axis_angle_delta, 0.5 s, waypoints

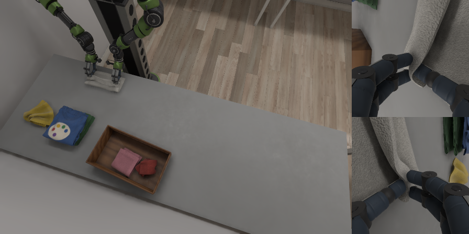R 270 -106 827, 83 1 -56, 56 -10 82, 0, tips 0 -13 145, 12 4 146, -12 3 147. L 268 97 827, 83 1 -56, -55 -11 -83, 0, tips 0 12 143, 12 -6 146, -12 -4 146. Base. Camera 749 680 1835, -33 -9 -94, -29 96 1

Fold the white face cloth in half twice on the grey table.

right position: -0.7 0.0 -0.5; rotation: 0.54 -0.84 0.01 0.4; thumb: 0.0 2.6 -1.4; index: 0.0 -2.0 -1.1; middle: 0.0 -2.2 -1.2
left position: -0.7 0.0 -0.5; rotation: -0.46 0.88 0.05 0.1; thumb: 0.0 -2.1 -1.1; index: 0.0 2.0 -1.1; middle: 0.0 2.0 -1.1
base: 0.0 0.0 0.0
